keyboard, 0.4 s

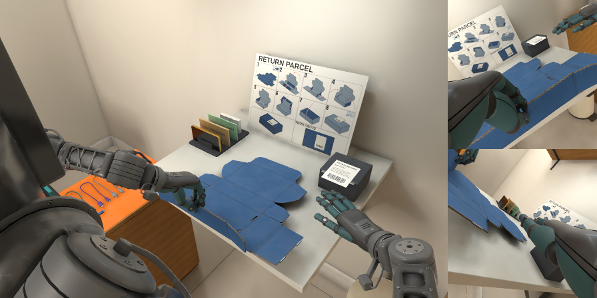R 238 651 510, -7 88 46, -33 -46 82, 30, tips 58 103 75, 26 143 97, 4 153 102, -17 144 98. L -122 607 585, 20 98 -6, -75 12 -65, 0, tips 17 -44 122, 23 -56 125, 5 -55 124, -13 -53 122. Base. Camera 1525, -4 58 81, 100 8 0

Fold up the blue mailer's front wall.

R> d5 f69 w20 q1 x1 thumb 1 1 -1
